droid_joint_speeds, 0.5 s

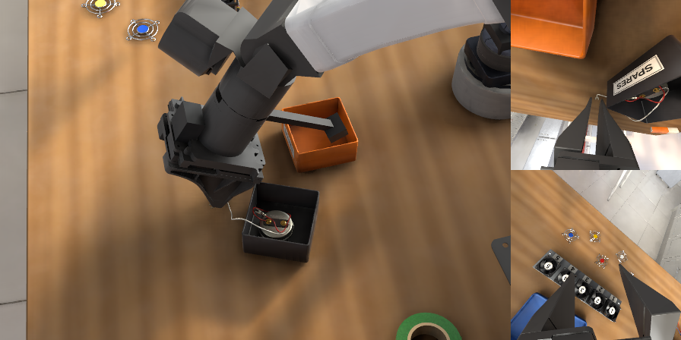R joints -24 -47 149 41 71 115, 307 -306 130, 66 7 -75, 58 -69 44, 75. L joints 41 12 117 27 108 35, 357 78 17, 49 -2 -87, 4 100 0, 15. Camera 433 602 752, -13 -59 -80, -97 25 -2

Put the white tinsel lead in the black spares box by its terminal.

[0.00, 0.00, 0.00, 0.00, 0.00, 0.00, 0.00, 0.00, 0.01, 0.02, -0.03, 0.01, 0.00, 0.95]
